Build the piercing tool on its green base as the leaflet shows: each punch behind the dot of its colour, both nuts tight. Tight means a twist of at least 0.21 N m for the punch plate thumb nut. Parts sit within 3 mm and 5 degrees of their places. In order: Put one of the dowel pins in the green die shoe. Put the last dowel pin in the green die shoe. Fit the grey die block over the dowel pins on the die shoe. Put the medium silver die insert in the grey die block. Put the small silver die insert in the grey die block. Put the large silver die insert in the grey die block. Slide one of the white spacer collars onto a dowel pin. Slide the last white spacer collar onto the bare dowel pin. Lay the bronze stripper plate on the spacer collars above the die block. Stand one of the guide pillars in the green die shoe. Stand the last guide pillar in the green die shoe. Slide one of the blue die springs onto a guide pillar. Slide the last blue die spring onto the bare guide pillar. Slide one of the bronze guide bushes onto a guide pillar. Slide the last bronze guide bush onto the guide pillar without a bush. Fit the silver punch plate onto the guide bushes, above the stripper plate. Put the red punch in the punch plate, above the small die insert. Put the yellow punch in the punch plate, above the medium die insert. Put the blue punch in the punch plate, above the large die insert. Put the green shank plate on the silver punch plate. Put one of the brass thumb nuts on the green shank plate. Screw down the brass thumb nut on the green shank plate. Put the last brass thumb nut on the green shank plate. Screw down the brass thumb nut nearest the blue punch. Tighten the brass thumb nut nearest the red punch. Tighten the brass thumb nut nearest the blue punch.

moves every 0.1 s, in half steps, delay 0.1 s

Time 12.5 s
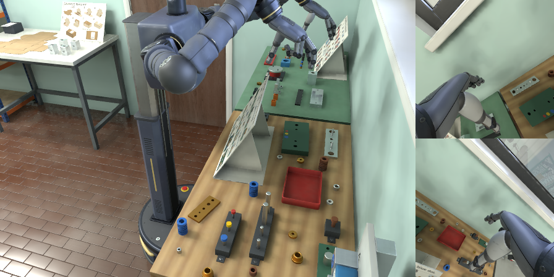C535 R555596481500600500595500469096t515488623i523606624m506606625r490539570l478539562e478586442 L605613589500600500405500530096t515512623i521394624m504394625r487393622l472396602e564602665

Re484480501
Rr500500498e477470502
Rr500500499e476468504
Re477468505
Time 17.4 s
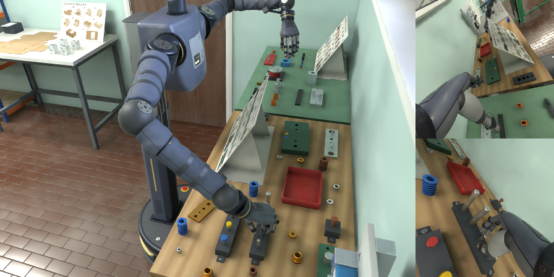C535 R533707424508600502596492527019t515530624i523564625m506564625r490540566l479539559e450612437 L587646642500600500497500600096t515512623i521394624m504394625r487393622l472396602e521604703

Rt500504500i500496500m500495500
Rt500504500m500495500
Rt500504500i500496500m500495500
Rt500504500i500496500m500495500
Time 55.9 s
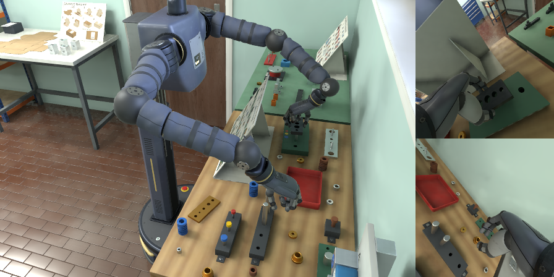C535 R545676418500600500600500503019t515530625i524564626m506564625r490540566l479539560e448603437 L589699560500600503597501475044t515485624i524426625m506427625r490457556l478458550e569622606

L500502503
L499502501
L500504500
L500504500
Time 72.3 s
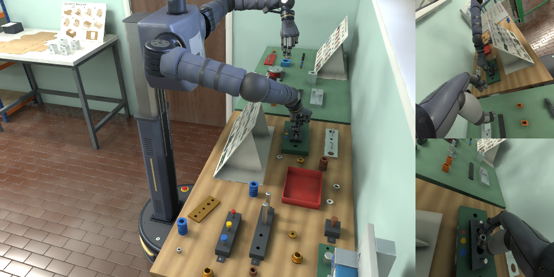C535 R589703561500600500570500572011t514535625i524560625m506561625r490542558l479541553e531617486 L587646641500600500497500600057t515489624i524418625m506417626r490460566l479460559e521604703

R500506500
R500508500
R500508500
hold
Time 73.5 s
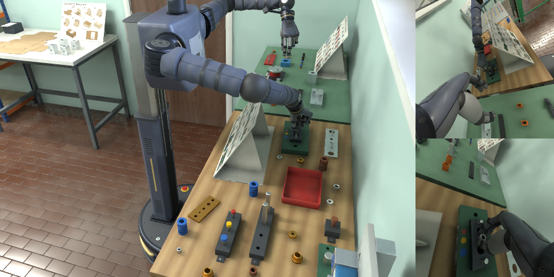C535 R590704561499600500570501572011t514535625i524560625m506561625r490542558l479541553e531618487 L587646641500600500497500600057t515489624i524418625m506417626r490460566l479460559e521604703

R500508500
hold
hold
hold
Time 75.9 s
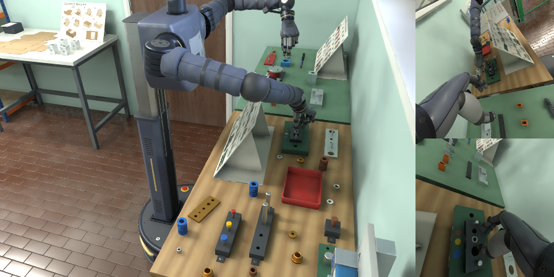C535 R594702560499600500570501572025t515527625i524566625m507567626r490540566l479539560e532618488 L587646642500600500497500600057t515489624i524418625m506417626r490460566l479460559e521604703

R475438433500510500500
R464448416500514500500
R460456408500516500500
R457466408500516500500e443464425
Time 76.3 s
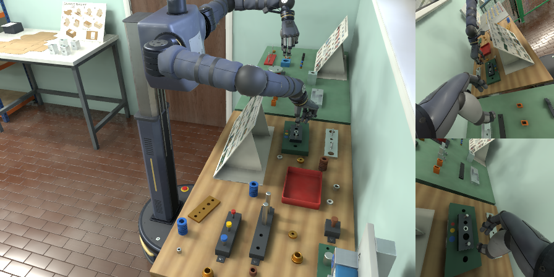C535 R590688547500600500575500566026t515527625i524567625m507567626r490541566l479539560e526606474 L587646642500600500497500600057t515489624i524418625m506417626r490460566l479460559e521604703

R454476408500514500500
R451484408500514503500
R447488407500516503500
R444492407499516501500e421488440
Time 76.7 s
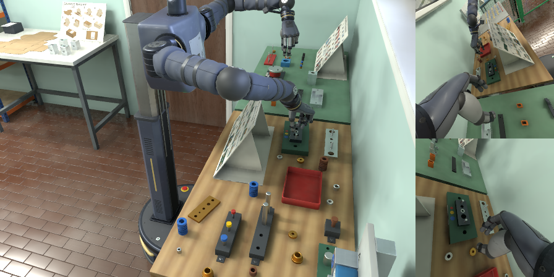C535 R580682526500600500582500557026t515527625i524567625m507567626r490541566l479539560e511601458 L587646642500600500497500600057t515489624i524418625m506417626r490460566l479460559e521604703

R444494407500516500500e415490445
R446494408500516500500e414492452
R444494409499516501500
R443492414499516501500
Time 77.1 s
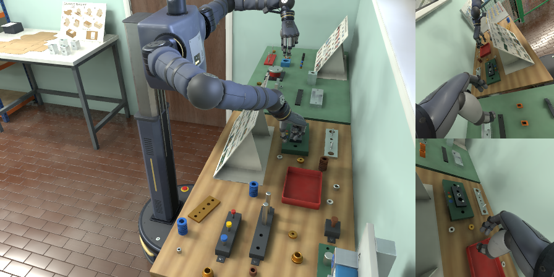C535 R568681506500600500589500546026t515527625i524567625m507567626r490541566l479539560e492599445 L587646641500600500497500600057t515489624i524418625m506417626r490460566l479460559e521604703

R439496412501518501500
R437502413501518501500
R434510416499516501500
R431514419499516501500
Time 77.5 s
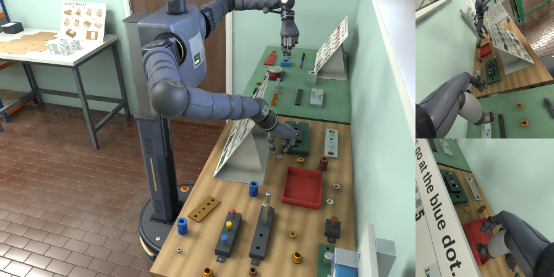C535 R554680486500600501594500534026t515527625i524567625m507567626r490541566l479539560e469600438 L587646641500600500497500600057t515489624i524418625m506417626r490460566l479460559e521604703

R430516420500516500500
R430516423500516500500
R428518425499516501500
R426518424499516501500
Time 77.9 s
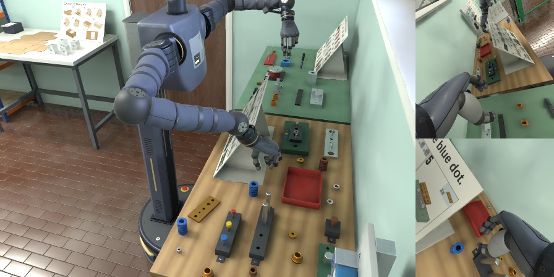C535 R539683469500600500597499522026t515527625i524567625m507567626r490541566l479539560e446604437 L587646641500600500497500600057t515489624i524418625m506417626r490460566l479460559e521604703

R424518426500516500500
R423516427500516500500
R423516430500516500500e416516536
R421516431499516501500e421516539
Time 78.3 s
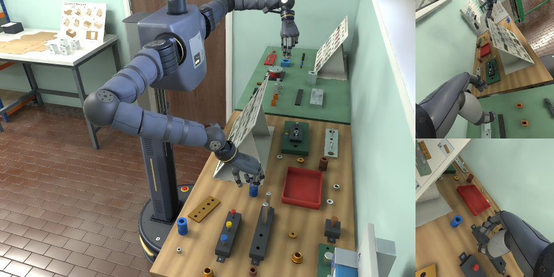C535 R522687452501600500599499510026t515527625i524567625m507567626r490541566l479539560e425608443 L587646641500600500497500600057t515489624i524418625m506417626r490460566l479460559e521604703

R420516433500516503500e430510539
R418518434501516501500e438506539
R417518436500516500500
R415516437500516500500
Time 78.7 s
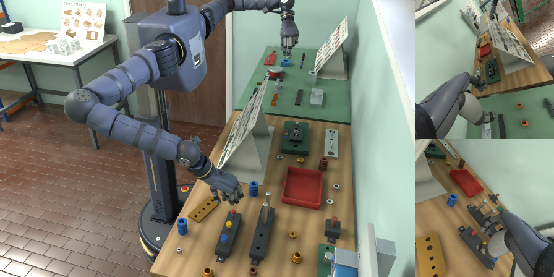C535 R504690437500600500600500498026t515527625i524567625m507567626r490541566l479539560e409610452 L587646641500600500497500600057t515489624i524418625m506417626r490460566l479460559e521604703

R412518440499516501500
R411518441499516501500e455516543
R412518443500516500500e461526543
R421528448500514500500
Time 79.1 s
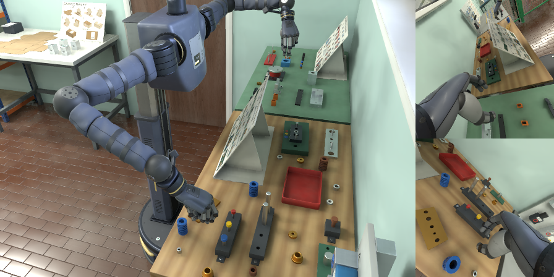C535 R485694424500600500599500485026t515527625i524567625m507567626r490541566l479539560e399613461 L587646641500600500497500600057t515489624i524418625m506417626r490460566l479460559e521604703

R433546459500512500500
R456552471499508501500
R481546485499504501500
R496532496
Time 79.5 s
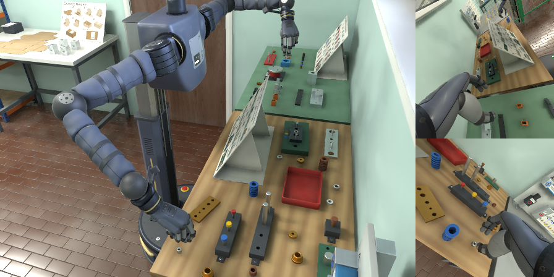C535 R471703415500600500597500477026t515527625i524567625m507567626r490541566l479539560e395619466 L587646641500600500497500600057t515489624i524418625m506417626r490460566l479460559e521604703

R500514500
hold
hold
hold
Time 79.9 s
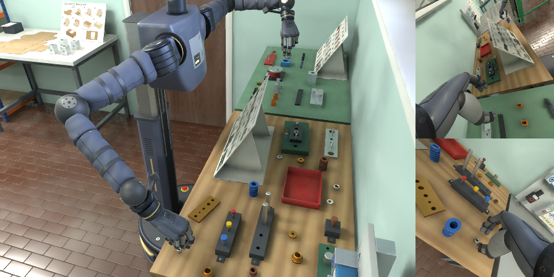C535 R470707414500600500597500476026t515527625i524567625m507567626r490541566l479539560e396621465 L587646641500600500497500600057t515489624i524418625m506417626r490460566l479460559e521604703

hold
hold
hold
R501500501
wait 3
R500516500
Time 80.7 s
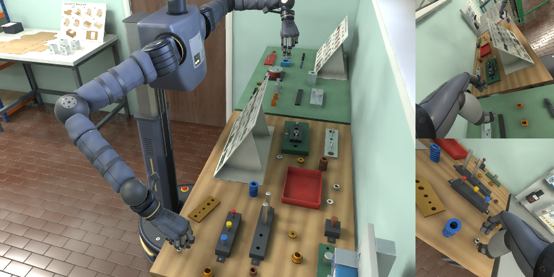C535 R470707414500600500597500476026t515527625i524567625m507567626r490541566l479539560e396621465 L587646641500600500497500600057t515489624i524418625m506417626r490460566l479460559e521604703

R499532501
R499534501
R499528499
R500516500
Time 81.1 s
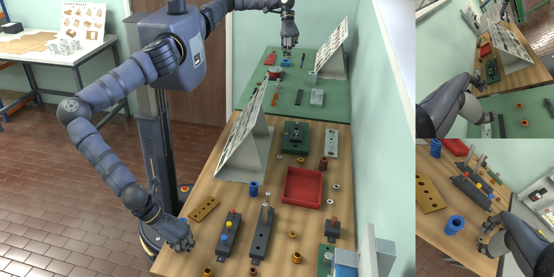C535 R470712415500600500597500476026t515527625i524567625m507567626r490541566l479539560e397624465 L587646641500600500497500600057t515489624i524418625m506417626r490460566l479460559e521604703

hold
hold
Rt500506500i500496500m500495500
Rt500507500i500495500
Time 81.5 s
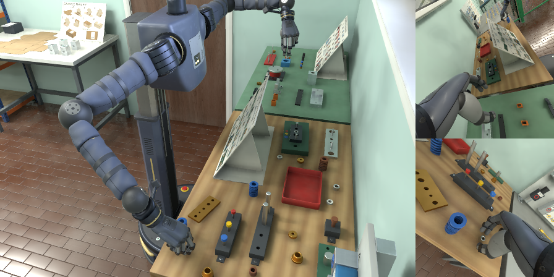C535 R470715415500600500597500476026t515527625i524567625m507567626r490541566l479539560e398625465 L587646641500600500497500600057t515489624i524418625m506417626r490460566l479460559e521604703

Rt500507500i500495500m500494500
Rt500506500i500495500m500494500
Rt500506500i500495500m500494500
Rt500506500i500494500m500494500
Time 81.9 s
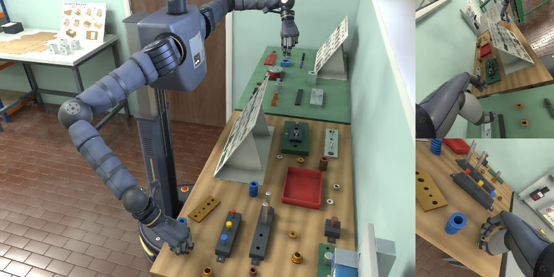C535 R470715415500600500597500476012t515534625i524561626m507561626r490541566l479539560e398625465 L587646641500600500497500600057t515489624i524418625m506417626r490460566l479460559e521604703

Rt500501499i500494500m500499499
Ri500494500
Rt500508498i499499499m499496498
Rt501513497i499499498m499494498r500500497l500501498
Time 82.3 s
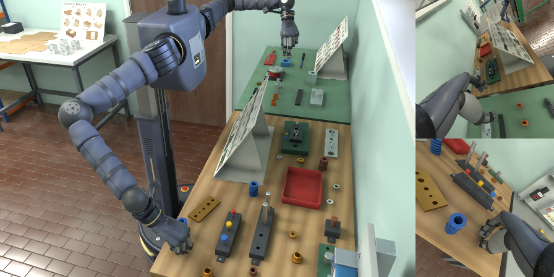C535 R470714415500600500597500476007t515535625i524555626m507559626r490541566l479539560e398625465 L587646641500600500497500600057t515489624i524418625m506417626r490460566l479460559e521604703

Rt501511498i499500499m500495499l501500497
Ri499498499m500494498r500500497l501500497
Rt499507498i499497499m500495498r500500497l501500498
Ri499496499m500494498l500501498
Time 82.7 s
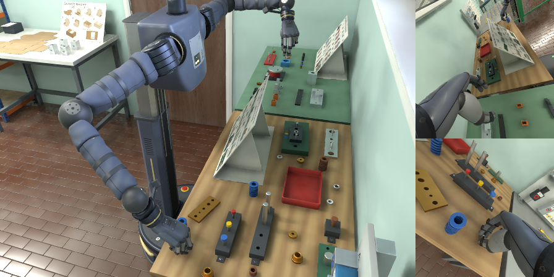C535 R470714415500600500597500476005t516538625i524557626m506559626r490540563l479539557e398625465 L587646641500600500497500600057t515489624i524418625m506417626r490460566l479460559e521604703

hold
R500498500
R500480500
R500460500501500499500
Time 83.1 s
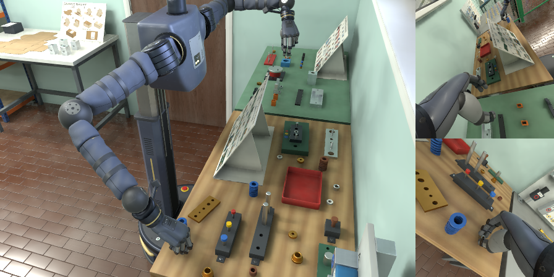C535 R470714415500600500597500476006t515537625i524557626m507559627r490541561l479540555e398625465 L587646641500600500497500600057t515489624i524418625m506417626r490460566l479460559e521604703

R497442500
R500432500
R500428500t499509498r500501499
R500428500t499509497l500500499
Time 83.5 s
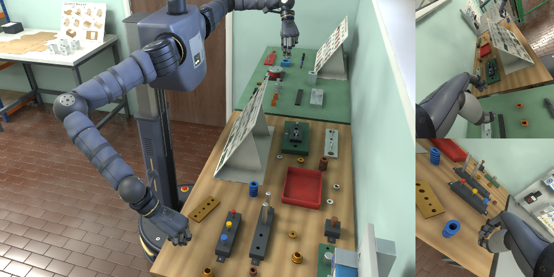C535 R470703415501600500597500476006t515537625i524556626m507559627r490541561l479540555e395618466 L587646641500600500497500600057t515489624i524418625m506417626r490460566l479460559e521604703

R500430500t500510497r500501498
R500432500m499493497l500501499
R500444500l500501499
R500460500m499494498e494490506
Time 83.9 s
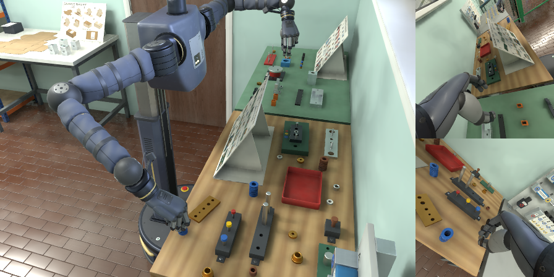C535 R470687414501600500597499476005t515538625i524556626m507559627r490542560l478540554e392612469 L587646641500600500497500600057t515489624i524418625m506417626r490460566l479460559e521604703

R500478500t500508498e499498501
Re500500500
Rt499508498l501499501
Ri500498499r500500501
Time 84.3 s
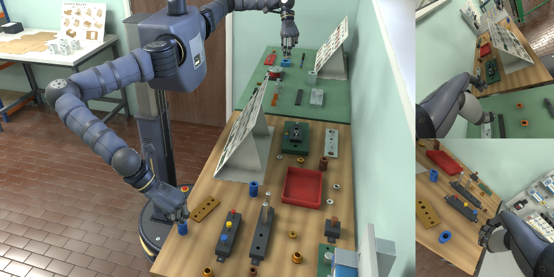C535 R470681415500600500597500476005t515537625i524556626m506559627r490542559l478541553e391610470 L587646641500600500497500600057t515489624i524418625m506417626r490460566l479460559e521604703

hold
hold
B500500504
B500500515
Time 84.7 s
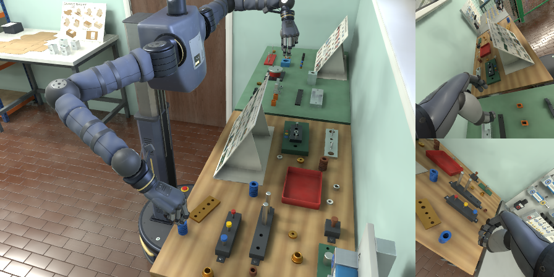C535 R470681415500600500597500476005t515538626i524556625m506559627r490542560l479540554e391610469 L587646641500600500497500600057t515489624i524418625m506417626r490460566l479460559e521604703

B500500531
R503498500 L500500503 B500500546
R504498502 L500500506 B500500557
B500500564
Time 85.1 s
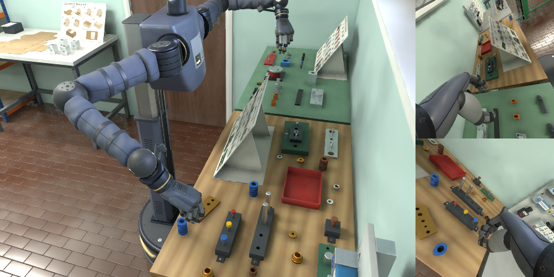C535 R484681416501600501599499484005t515538626i524556625m506559627r490542560l479540554e400610464 L581646652500600500489500599057t515489624i524418625m506417626r490460566l479460559e510604708

R501500502 L498500501 B500500568
Rt499509497i499497499m500494497r499500499 B500500569
Rl500501499 B500500565
B500500557
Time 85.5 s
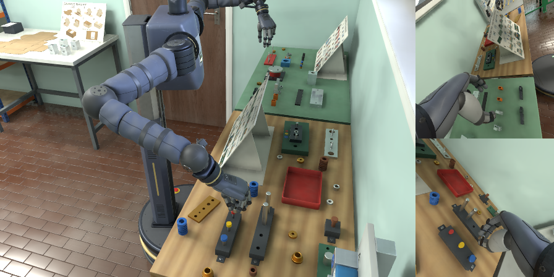C535 R513681424500600500600500502005t515538626i524556625m506559627r490542560l479540554e425610455 L566646673500600500471500596057t515489624i524418625m506417626r490460566l479460559e482604716

Rm500493497 B500500546
B500500532
R497500499 L501500497 B500500516
R497500497 L503500497
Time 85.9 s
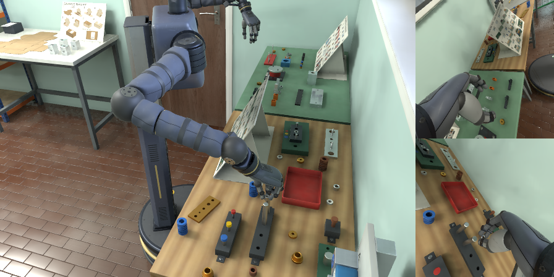C535 R538681436500600500598500519005t515538625i524556625m506559627r490542559l479541554e443610451 L548646691500600500455500589057t515489624i524418625m506417626r490460566l479460559e462604719

hold
R499500498
hold
hold
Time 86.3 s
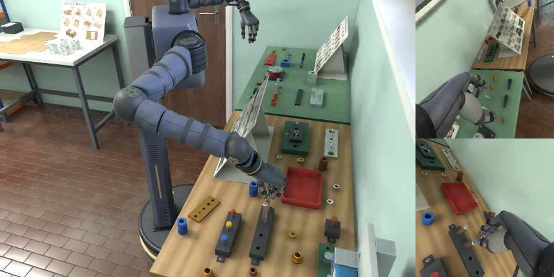C535 R539681436500600501598500520005t515538625i524556625m506559627r490542559l479541554e444610452 L547646691500600500455500589057t515489624i524418625m506417626r490460566l479460559e462604719

hold
hold
R502480506500496500500
R507462515500490500500
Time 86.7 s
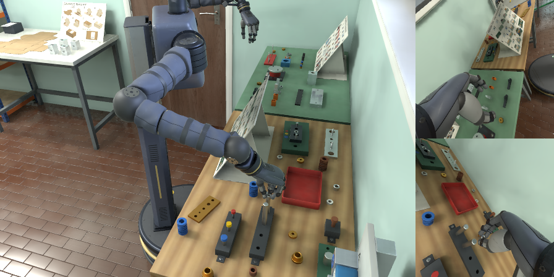C535 R539681436500600501598500520005t515538625i524556625m506559627r490542559l479541554e444610452 L547646691500600500455500589057t515489624i524418625m506417626r490460566l479460559e462604719

R513470532500480500500
R518486549500470500500
R522498554500466500500
R524506555500464500500
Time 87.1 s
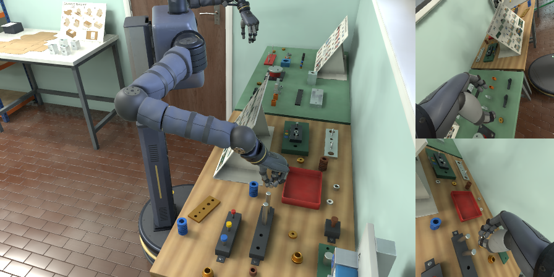C535 R542675444501600500593499537005t515538625i524556625m506559627r490542559l479541554e445610451 L547646691500600500455500589057t515489624i524418625m506417626r490460566l479460559e462604719

R524508555500462500500
R523508556500462500500
R523508558500464500500
R523508558500464500500
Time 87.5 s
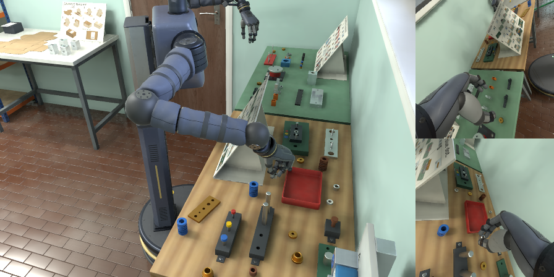C535 R547677456500600500579500562005t515538625i524556625m506559627r490542559l479541554e452611448 L547646691500600500455500589057t515489624i524418625m506417626r490460566l479460559e462604719

R523508556502464499500
R523506556502464499500
R523506556500464500500
R523508556500464500500
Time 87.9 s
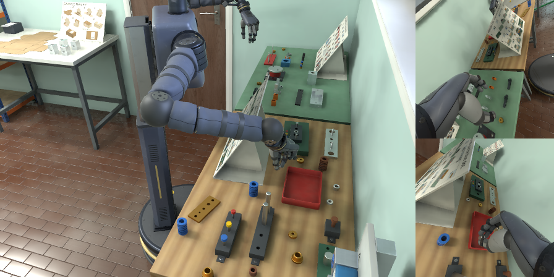C535 R552679469500600500559499581005t515538625i524556625m506559627r490542559l479541554e463611444 L547646691500600500455500589057t515489624i524418625m506417626r490460566l479460559e462604719

R523508556500464500500
R523508558500464500500
R525506557500464500500
R523508556501464502500
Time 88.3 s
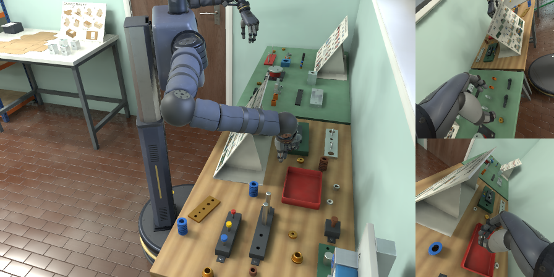C535 R557681481500600500534500594005t515538625i524556625m506559627r490542559l479541554e477609442 L547646691500600500455500589057t515489624i524418625m506417626r490460566l479460559e462604719

R523508556500464500500
R523508556502464499500
R523508556502464499500
R523506556500464500500
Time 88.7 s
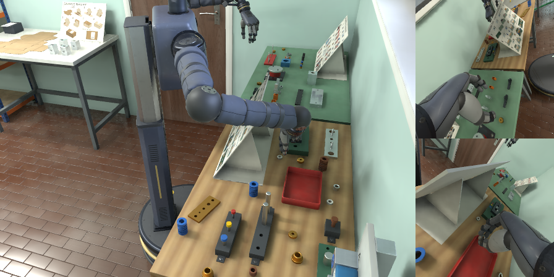C535 R562683494500600501507499600005t515538625i524556625m506559627r490542559l479541554e493607443 L547646691500600500455500589057t515489624i524418625m506417626r490460566l479460559e462604719

R523506556500464500500
R523508556500464500500e582486526 Le500500500
R523508556500464500500
R524506555499464498500
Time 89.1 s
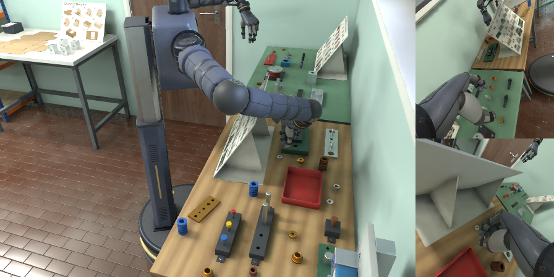C535 R567684506500600500479500598005t515538625i524556625m506559627r490542559l479541554e511605447 L547646691500600500455500589057t515489624i524418625m506417626r490460566l479460559e462604719

R523508558499464498500
R523508558500464500500
R523506556500464500500
R523506556502464499500
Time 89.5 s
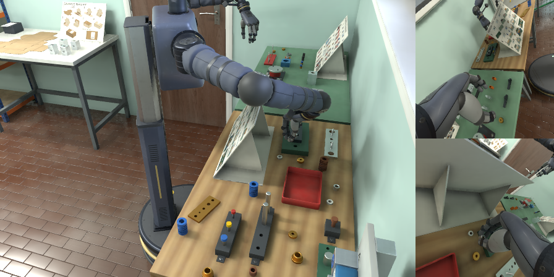C535 R572686518500600500453500588005t515538625i524556625m506559627r490542559l479541554e528604456 L547646691500600500455500589057t515489624i524418625m506417626r490460566l479460559e462604719

R523508556502464499500e567502558
R523508556500464500500
R523506556499464498500
R523508556499464498500
